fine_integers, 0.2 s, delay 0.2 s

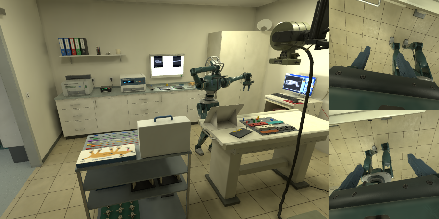R 319 -149 429, 0 0 -100, 0 -100 0, 110. L 353 336 307, -1 0 -100, -11 -99 0, 65. Base. Camera 2145 -1543 876, -88 33 -34, 35 94 -1
31924,-14869,42939,-31407,3,-9,11000,35312,33642,30705,31323,-1721,-98,6535,0,0,0

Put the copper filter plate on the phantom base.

31926,-14891,42934,-31415,1,1,11000,35307,33617,30716,31322,-1722,-73,6535,2526,3859,-2585
